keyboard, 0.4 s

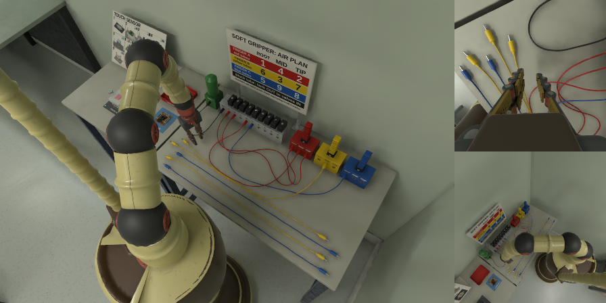R -250 1212 827, 3 100 2, 82 -3 57, 27. Base. Camera 2135, -7 85 52, 100 9 0

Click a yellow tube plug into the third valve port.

> a51 f13 w16 k1 q6 j1
